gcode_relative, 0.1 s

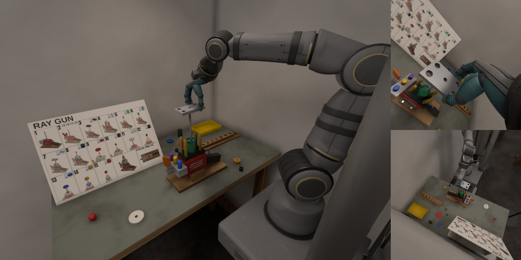R 412 84 301, 0 0 -100, 100 -1 0, 47, tips 13 8 104, 20 68 105, 5 68 105. Base. Camera -79 437 507, 73 -52 -45, -59 -80 -3

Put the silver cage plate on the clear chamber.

G91 G1 X0.5 Y-0.2 Z-2.6 A0.4 B0.2 C0.0 S32.2
